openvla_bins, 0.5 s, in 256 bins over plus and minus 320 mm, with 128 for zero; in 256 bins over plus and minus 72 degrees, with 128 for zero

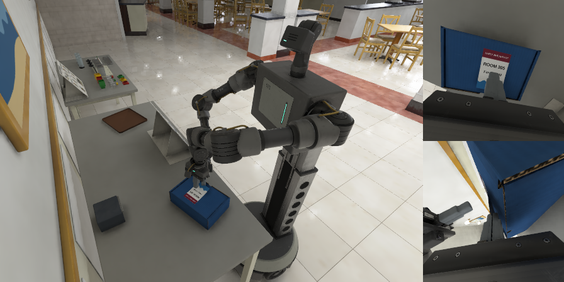R -41 222 1160, -2 75 -66, 13 65 75, 0. L -75 215 1086, -9 83 54, -77 -40 50, 0. Base. Camera 1764, 3 -79 -62

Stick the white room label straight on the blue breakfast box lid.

128 128 128 128 128 128 0 128 130 130 128 128 128 0 128 128 128
